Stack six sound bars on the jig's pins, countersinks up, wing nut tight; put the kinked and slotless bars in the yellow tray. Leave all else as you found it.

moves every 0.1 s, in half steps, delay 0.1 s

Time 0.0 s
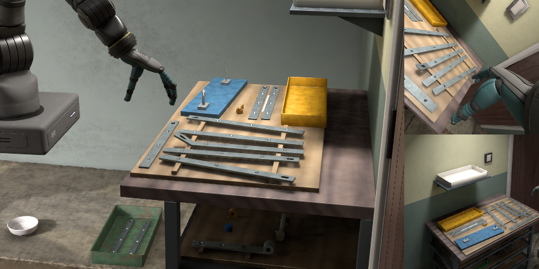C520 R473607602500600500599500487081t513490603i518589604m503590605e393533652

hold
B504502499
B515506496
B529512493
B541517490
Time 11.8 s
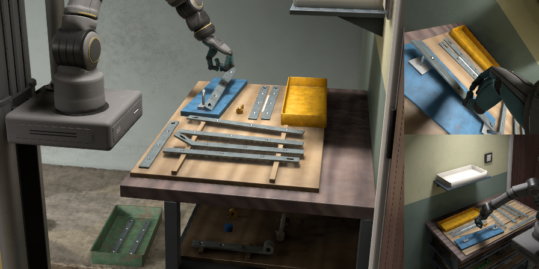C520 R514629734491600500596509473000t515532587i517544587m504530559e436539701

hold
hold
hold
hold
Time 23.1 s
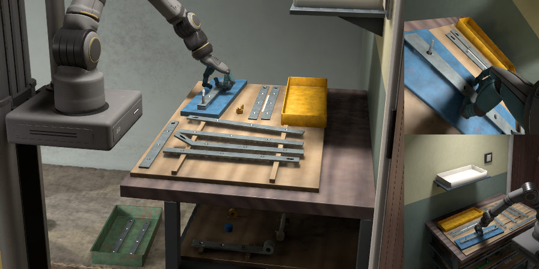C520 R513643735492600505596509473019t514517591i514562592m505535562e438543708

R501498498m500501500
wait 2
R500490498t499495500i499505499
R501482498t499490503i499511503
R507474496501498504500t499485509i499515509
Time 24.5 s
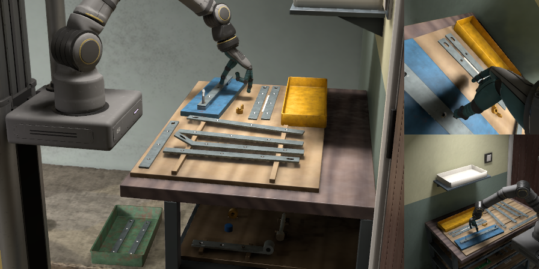C520 R528638732475597506595525480050t513497605i513582605m505536562e452546703

R565500489
R549498490
R532498495
R516498496
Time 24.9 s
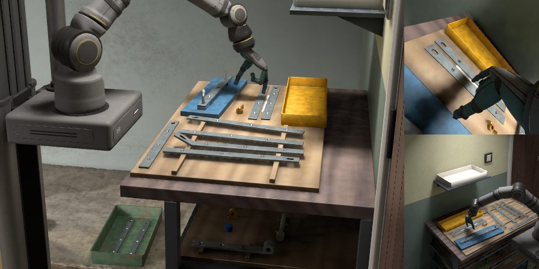C520 R538638731474596506594526480050t513496605i513582605m505536562e460551702

hold
hold
hold
R501504498
R501510498
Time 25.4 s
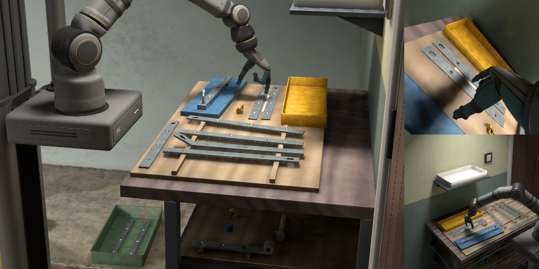C520 R540638731475597506594526480050t513496605i513582605m505536562e461552702

R503520495498498500500
R503526495
R501526498
R500520498
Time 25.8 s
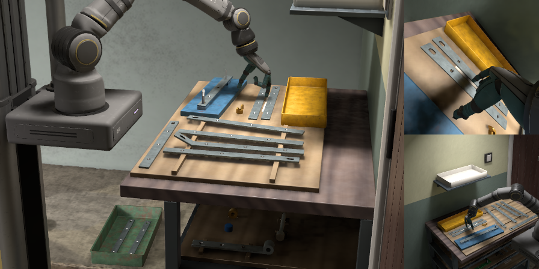C520 R540641730474597505595526480050t513496605i513582605m505536562e462554703

R496512499
R490504500
R478502501
R466500504
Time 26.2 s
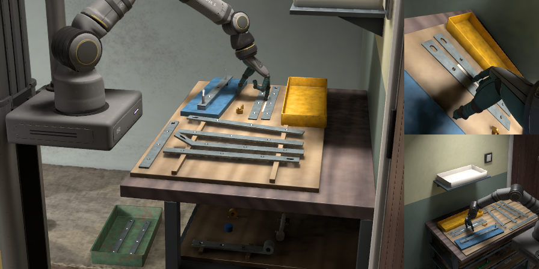C520 R539644731475597505595526481050t513496605i513582605m505536562e462554704

R464500504
R472498505
R484490502
R494482499i500497501
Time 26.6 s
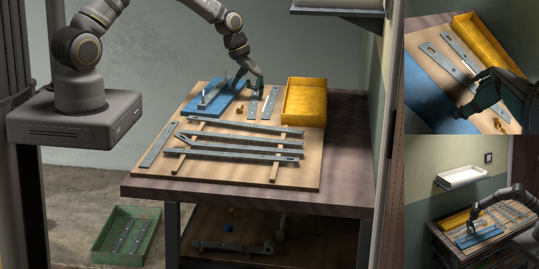C520 R534643732475597505595526481051t513496605i512584605m505536562e459552704

R500476498
R503474497
R503480497
R501488498i500501500
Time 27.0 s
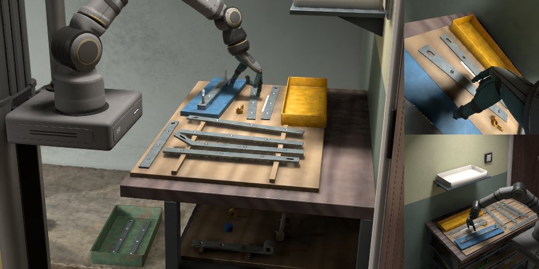C520 R534640732475597505595526480050t513497605i513581606m505536562e458550703

hold
hold
hold
R501500498500500498500t500501499i500499499
R503500495499500496500t500505496i500493492
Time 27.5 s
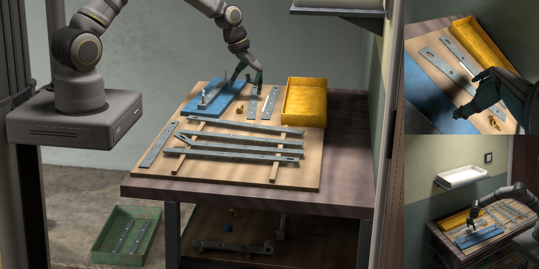C520 R534639732474597505595526480050t513496605i512582606m505536562e458550703

R506504492500498492500t500510490i500489487
R509506487499496486500t500511487i500490487
R511510485498494482500t500510489i501491492
R512512483497492478500t500510494i501491497
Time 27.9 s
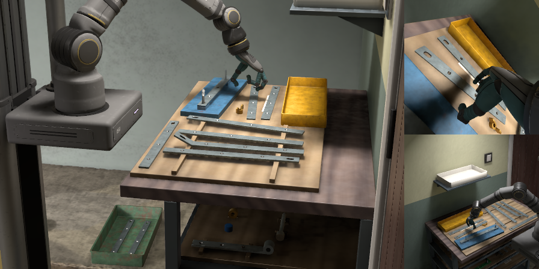C520 R536640731479598504596521481032t513508594i513569593m505536562e457550703

R514516482497490478500t500505498i500497499
R516516480496490476500t501505499i501496500
R516516482499492478500i500498500
R515512484499494480500
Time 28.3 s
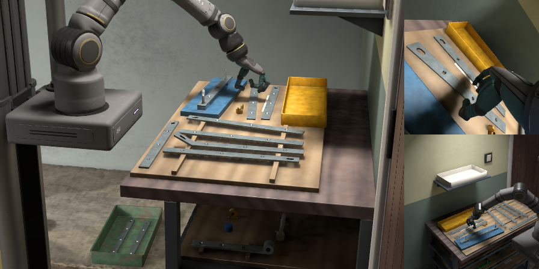C520 R538643728492600501599508486022t513515591i514563591m505536562e455550705

R509508487499496486500t500498500
R506504490500496490500t500502500i501495499m500500499
Rt500501500i500499500m499500500
Rt500503499i501496499m500500499
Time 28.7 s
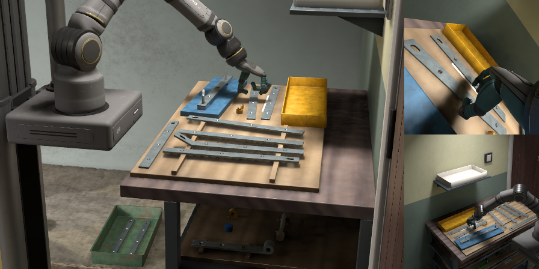C520 R540644726500600501599500489019t514516590i514560591m505536562e453550708

Rt500501500i500502500m500500501
hold
Rt500499501i499503501
Rt500499500
R500502498
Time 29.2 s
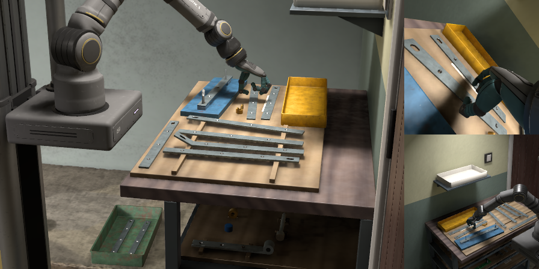C520 R540644726500600501599500489018t514518591i514561591m505536563e453550708

R500506498498502500500
R500516498
R500524498
R501528496
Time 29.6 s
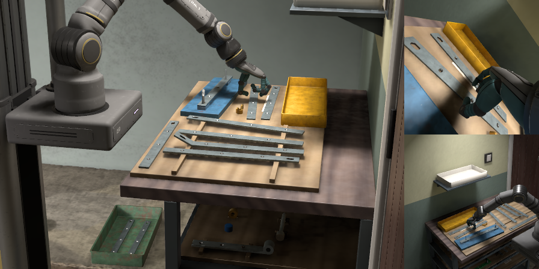C520 R540646726500600500599500489019t514518590i514561592m505536563e453551709

R501526496
R500518498
R500510498
hold
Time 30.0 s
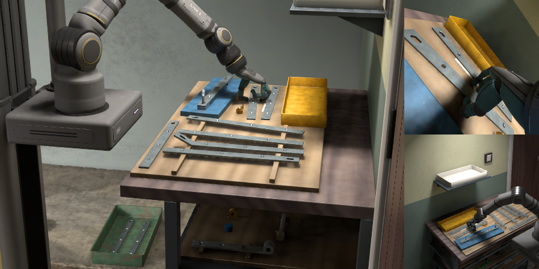C520 R540650726500600500599500488019t514518590i514561592m505536563e454554711

hold
R500502498500500502500t500502500i500497500
Rt501505500i501495500
hold
Ri500495500
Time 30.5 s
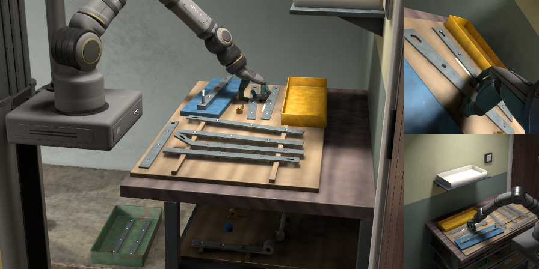C520 R540650726500600500599500488016t514519590i514560591m505536563e455554711

R500500500t499497500i500496500
Rt499497500i500496501
Rt500502499i501497499m500500499
Rt501508498i501494497m500500497
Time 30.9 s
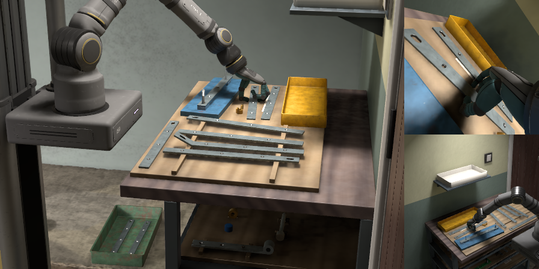C520 R540650726500600500599500488014t514519590i515555591m505536563e455554711

Rt501512496i502491495
R500500498t501510497m500500497
Rt501512496i502489495m500500497
Rt501511496
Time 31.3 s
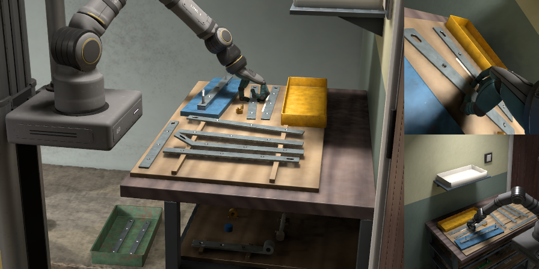C520 R540650726500600500599500488011t514522590i515555591m505536559e455554711

Rm499496499
hold
hold
Rm500497501
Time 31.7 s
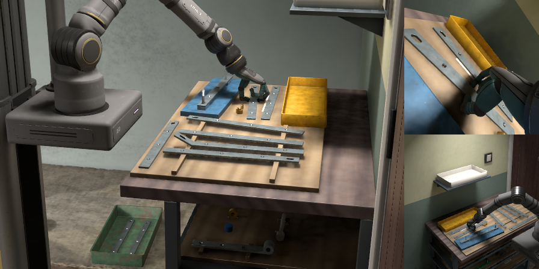C520 R540650726500600500599500488009t514522591i515555591m504533558e455554711

Rm500498502
Rm500498502
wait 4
R500496498
R500490498
R500478498
R501466498
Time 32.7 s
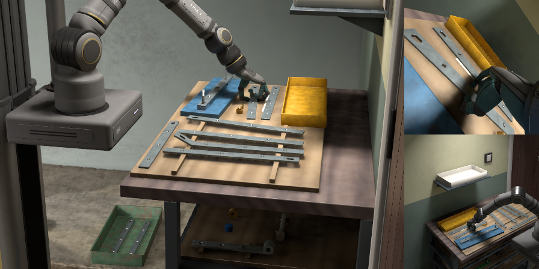C520 R540650726499600500599501488008t514522591i515555591m504530560e454553711

R501466498
R501470498
hold
hold
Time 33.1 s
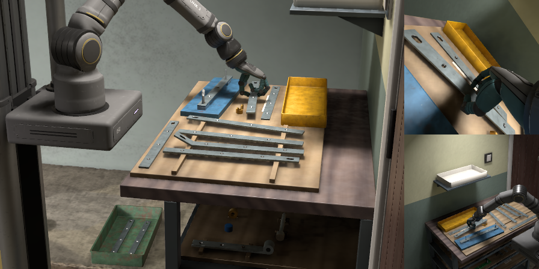C520 R540645726500600500599500488008t515522591i515554591m504530560e453551709

R500494498
hold
hold
R500490498500496500500
R498482499500490502500
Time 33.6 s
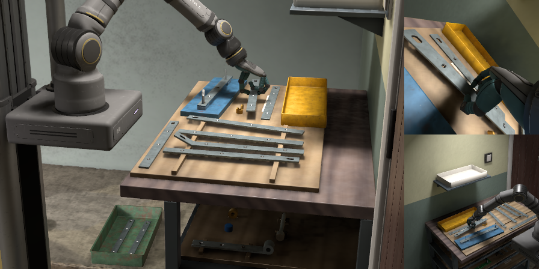C520 R540644726500600500599500488008t515522591i515554591m504530560e453551708

R492460500500476502500
R486440501502458501500
R480420503502438501500
R474412504501420504500
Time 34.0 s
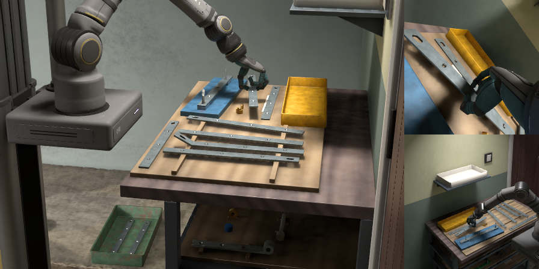C520 R539640726499600500600501500008t515522591i515554591m504530560e453547703

R471420507500406502500
R469436507500398502500
R469458507500396502500
R469474507502396501500
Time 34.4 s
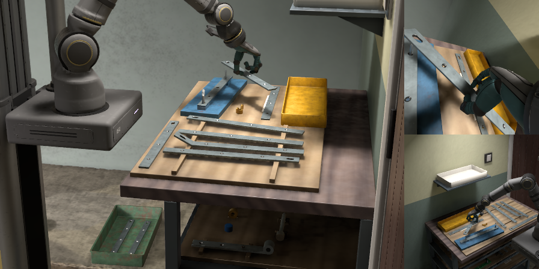C520 R535629727496600499592504539008t515522591i515554591m504530560e454540682

R469484509502394501500
R469488509502394501500
R469490509503394503500
R469494507501396504500
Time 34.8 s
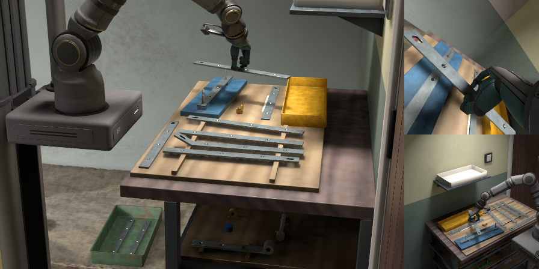C520 R529626729497600496549506587008t515522591i515554591m504530560e461544668

R467496508501396504500
R467498508499396502500
R465498508499396502500
R465498508498396500500
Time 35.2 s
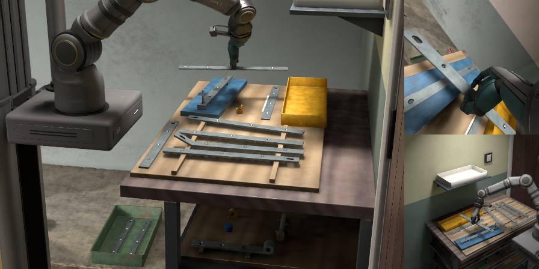C520 R524625730498600494493506600008t515522591i515554591m504530560e470553663

R465498506498396500500
R465498506496398501500
R465498506496400501500
R467502508496402501500
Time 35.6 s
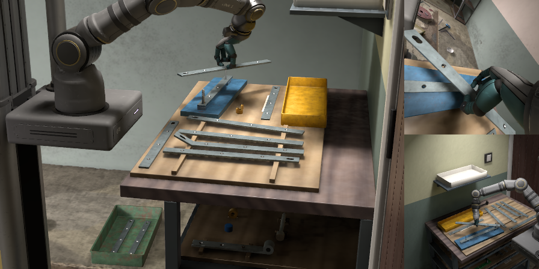C520 R518625732503600492439508579008t515522591i515554591m504530560e476561668

R471514507498414499500
R476526504498428499500
R482528502498450499500
R490522500500470500500
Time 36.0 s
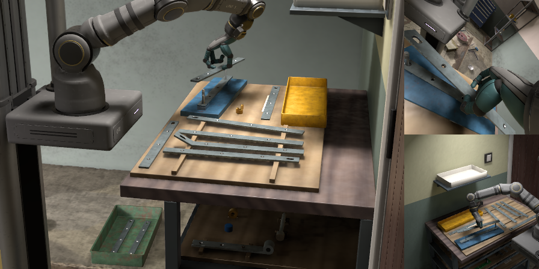C520 R514627733506600493411509544008t515522591i515554591m504530560e480566675

R494512499500486500500
hold
hold
hold
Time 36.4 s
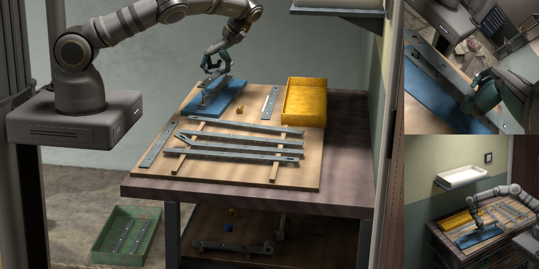C520 R513631733508600494404509528008t515522591i515554591m504530560e481568677

R500498498
hold
R500500498
R500502498500500498500
R499504496
R497504497497498497500
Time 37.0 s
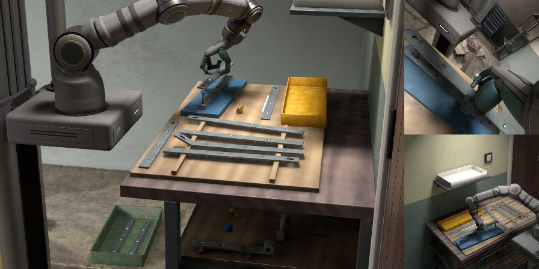C520 R513631733508599494404509527008t515522591i515554591m504530560e481568678

R499504496
R500502498
R500506498
R500514498502500500500
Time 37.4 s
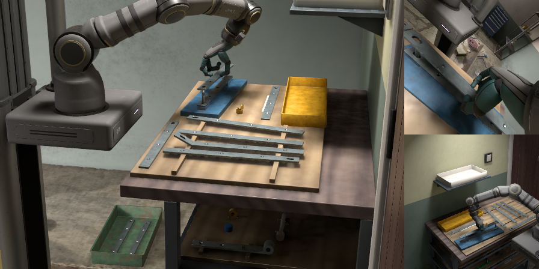C520 R512632733509599492404511526008t515522591i515554591m504530560e481568678

R498524499504500499500
R500536498
R500538498504500499500
R500534498503500497500
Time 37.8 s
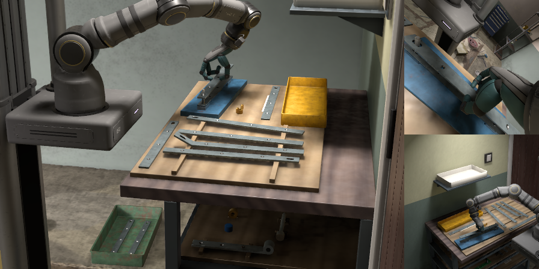C520 R512636733510599494404511527008t515522591i515554591m504530560e481569677

R499526496
R499518496
R500508498502500500500
hold
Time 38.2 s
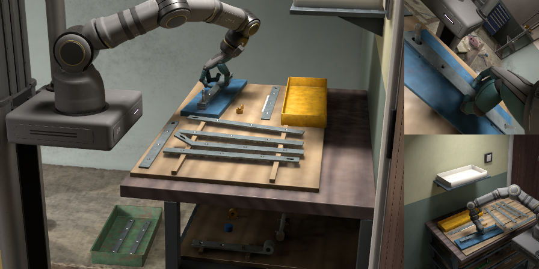C520 R512641733511599495404512527008t515522591i515554591m504530560e482571677

hold
R501500498t500508496i501492496
Rt500503499i500497499
Rt500499500i500501500
Rt500498500
Rt500497500i500502500
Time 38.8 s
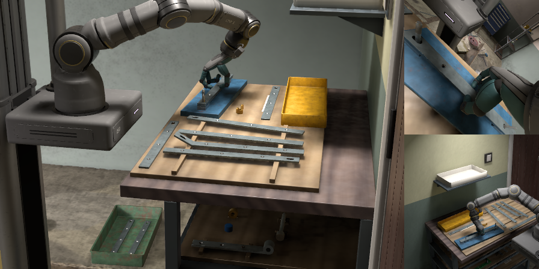C520 R512642733511599495404511527008t515522591i515555591m504530560e482571676

R500498498t500497500i500503500
Rt499496500i499506500m500501500
Rt499498500i499505500m501503501
Ri499503500m501504501
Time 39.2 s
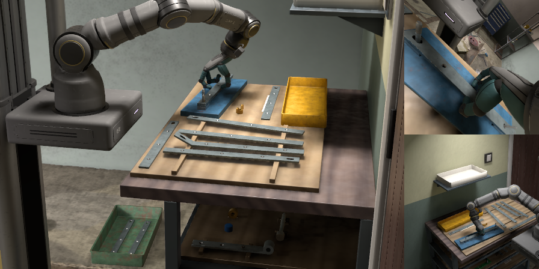C520 R512642733511599495404511527015t514518591i515559591m504531560e482571676

Rt500500499m501504501
Rm500503502
hold
hold
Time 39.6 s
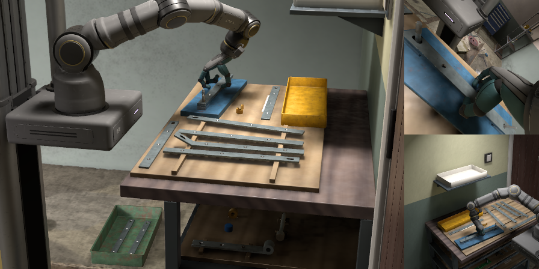C520 R512642733511599495404511527018t514517590i514561591m505535562e482571676

Rm500501500
Rm500501500
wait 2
R500496498
R499490496500502500500
R499480488500504500500
R502468473500510500500
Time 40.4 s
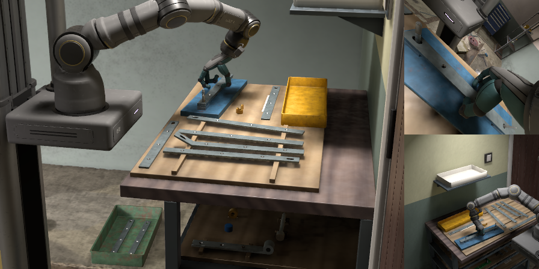C520 R512641733511599495404511527019t514517590i514561591m505537562e482571676

R502456440500522502500
R504448404501534504500
R506448363503548503500
R508450334503560503500
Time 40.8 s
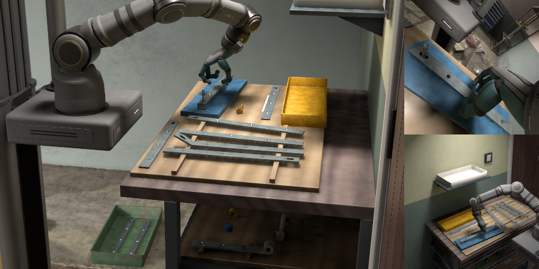C520 R513635725510599494408511536019t514517590i514561591m505537562e479565669

R508462315503568505500
R506474307503570505500
R507486303505572505500
R506496301505572503500
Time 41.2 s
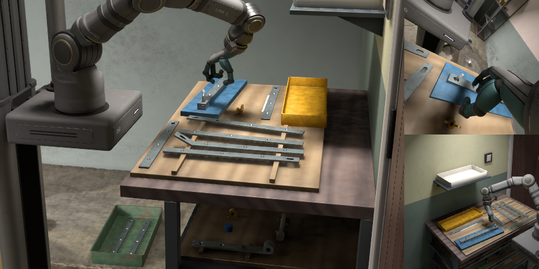C520 R514629698506600494426508566019t514517590i514561591m505537562e467555651

R508508301505572503500
R508518301505572503500e441510426
R509530303505572503500
R507540303504572501500
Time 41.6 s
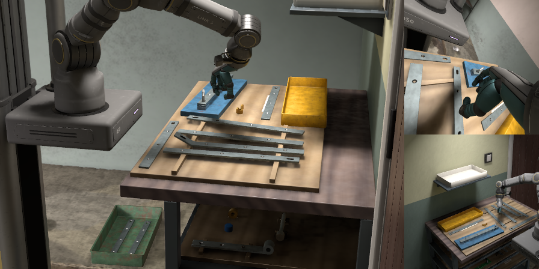C520 R515629666502600496458505591019t514517590i514561591m505537562e455553638

R507548305504570501500
R505550312504568499500
R504546335504560499500
R503538366502548500500
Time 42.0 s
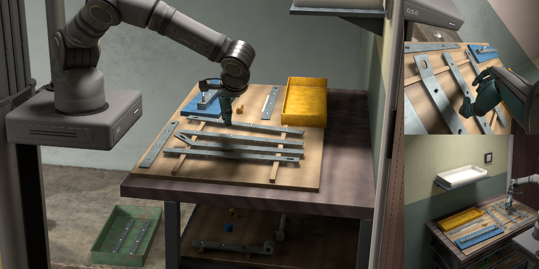C520 R516636634500600499497501600019t514517590i514561591m505537562e450560627

R503526409500532500500
R502516446500520500500
R502506475
hold
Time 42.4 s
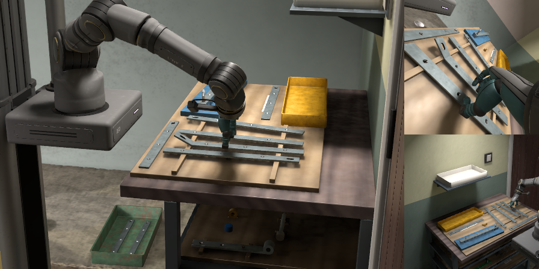C520 R516641616500600500519500598019t514517590i514561591m505537562e449567622

hold
R500500500
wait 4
R500500502
hold
hold
hold
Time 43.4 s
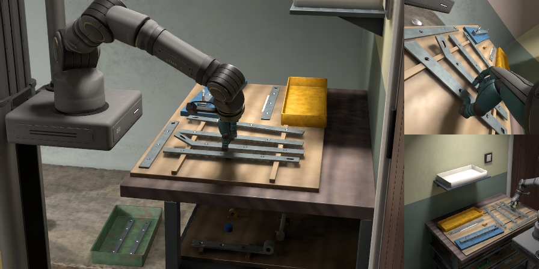C520 R516642615500600500521500598019t514517590i514561591m505537562e449567621

R500504502
R500510502
R502520501
R502528501
R502528501
